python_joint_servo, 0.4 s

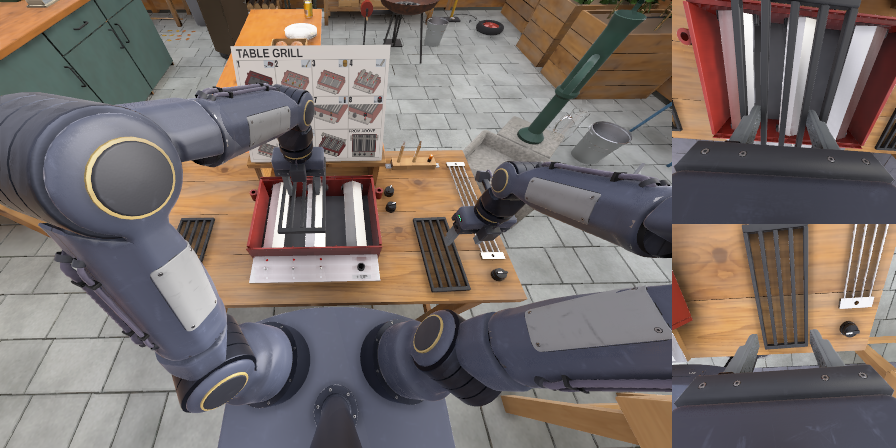R joints 32 2 15 121 -24 54 -5, 323 -335 964, 0 0 -100, 3 -100 0, 68. L joints -48 30 -30 93 -4 68 22, 442 74 1029, 0 1 -100, 1 -100 -1, 60. Torso joints 505. Base. Camera 42 -3 1504, 53 -1 -85, -2 -100 0
right.servo_j([0.552, 0.029, 0.260, 2.113, -0.427, 0.935, -0.083])
right.gripper.move(0.068)
left.servo_j([-0.838, 0.530, -0.531, 1.625, -0.078, 1.178, 0.392])
left.gripper.move(0.060)
torso.move(0.505)
base.move(0.000, 0.000, 0.000)

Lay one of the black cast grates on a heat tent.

right.servo_j([0.553, 0.028, 0.259, 2.115, -0.426, 0.934, -0.084])
left.servo_j([-0.852, 0.574, -0.511, 1.565, -0.060, 1.198, 0.422])
left.gripper.move(0.050)
